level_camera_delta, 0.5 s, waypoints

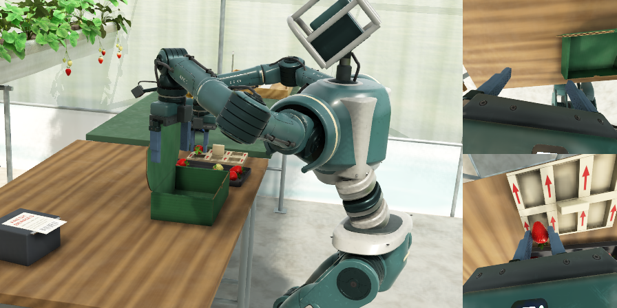R -76 598 2089, 0 100 0, 99 0 -13, 31. L -118 426 1453, 0 100 0, 48 0 88, 110. Base. Camera 643, 2 28 96, 100 -5 0

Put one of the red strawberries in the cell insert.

R500516503501503500499 L500500500 B500500500
